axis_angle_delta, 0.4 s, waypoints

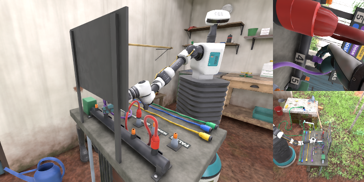R 430 -824 96, -24 -87 -42, 95 -30 8, 20, tips 15 33 123, 23 70 126, 5 67 125, -10 43 56, -22 42 51. Base. Camera 1010 -754 358, -95 13 -29, 13 99 2

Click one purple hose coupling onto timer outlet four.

position: -0.1 0.0 -0.3; rotation: 0.72 0.31 -0.61 0.3; gripper: 2.8; thumb: 0.0 -0.4 0.0; index: 0.0 0.4 0.0; middle: 0.0 0.4 0.0; ring: 0.0 -0.1 0.0; little: 0.1 0.0 0.0
base: 0.0 0.0 0.0
